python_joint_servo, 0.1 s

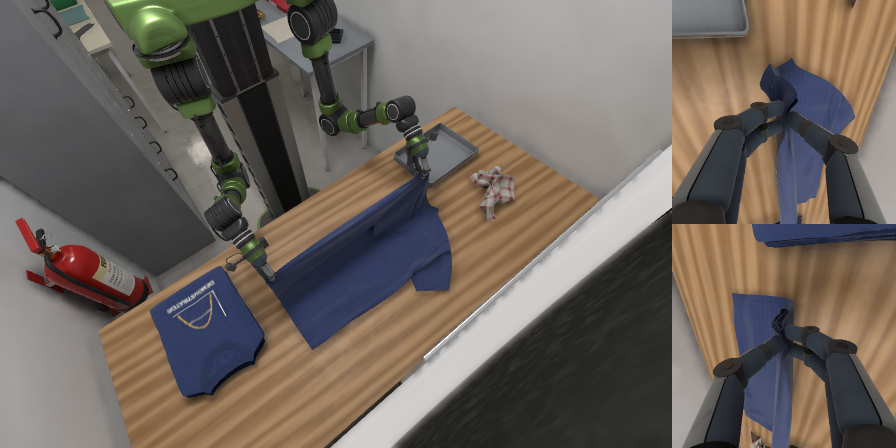R joints 19 2 126 22 -73 157, 544 -327 179, 32 -1 -95, -94 -12 -32, 0, tips 0 -7 145, 12 9 146, -12 10 146. L joints 14 2 126 19 -72 160, 552 292 179, 32 -1 -95, 93 -15 32, 0, tips 0 10 145, 12 -8 147, -12 -7 146. Torso joints 620. Base. Camera 996 -322 1049, -46 26 -85, 60 80 -8
right.servo_j([0.338, 0.029, 2.202, 0.380, -1.269, 2.739])
right.gripper.move(0.000)
right.move_thumb(0.000, -0.007, 0.145)
right.move_index(0.012, 0.009, 0.146)
right.move_middle(-0.012, 0.010, 0.146)
left.servo_j([0.246, 0.027, 2.204, 0.328, -1.251, 2.788])
left.gripper.move(0.000)
left.move_thumb(0.000, 0.010, 0.145)
left.move_index(0.012, -0.008, 0.147)
left.move_middle(-0.012, -0.007, 0.146)
torso.move(0.620)
base.move(0.000, 0.000, 0.000)

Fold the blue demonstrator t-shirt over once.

right.servo_j([0.359, -0.053, 2.214, 0.388, -1.260, 2.704])
right.move_thumb(0.000, 0.022, 0.127)
right.move_index(0.012, -0.013, 0.134)
right.move_middle(-0.012, -0.013, 0.135)
left.servo_j([0.261, -0.057, 2.218, 0.327, -1.238, 2.768])
left.move_thumb(0.000, -0.019, 0.127)
left.move_index(0.012, 0.017, 0.134)
left.move_middle(-0.012, 0.015, 0.135)
